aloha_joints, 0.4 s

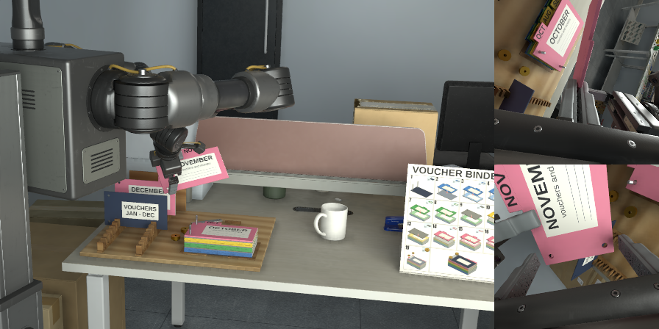R joints 90 22 -107 122 -47 -49 35, 523 -27 974, 59 41 -70, -41 -59 -70, 110. L joints 91 6 -107 54 -50 53 -72, 592 -26 1002, -33 -65 -68, -59 -42 69, 3. Torso joints 775. Base. Camera -981 -974 1489, 87 41 -27, 43 -90 3
[1.590, 0.108, -1.873, 0.941, -0.868, 0.923, -1.264, 0.03, 1.566, 0.377, -1.870, 2.130, -0.825, -0.849, 0.616, 1.00, 0.775, 0.000, 0.000, 0.000]

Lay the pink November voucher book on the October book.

[1.587, 0.108, -1.872, 0.937, -0.866, 0.930, -1.264, 0.00, 1.536, 0.374, -1.867, 2.086, -0.781, -0.846, 0.550, 1.00, 0.775, 0.000, 0.000, 0.000]
